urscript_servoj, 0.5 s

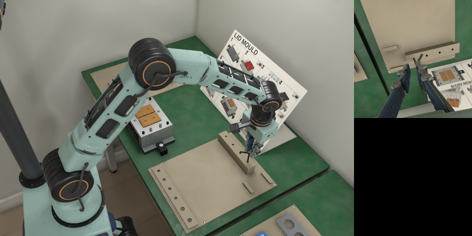R joints -9 37 -13 88 18 53 -25, 603 33 128, 8 11 -99, -23 97 9, 16. Torso joints 337. Base. Camera 115 -566 1059, 23 64 -73, 94 -33 1
servoj([-0.1647, 0.6511, -0.2335, 1.5290, 0.3188, 0.9211, -0.4281])
rq_move(225)
set_torso([0.337])
set_base([0.000, 0.000, 0.0000])

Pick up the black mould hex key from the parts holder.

servoj([-0.3666, 0.7615, -0.4635, 1.3863, 0.3539, 1.0739, 0.3578])
set_torso([0.335])
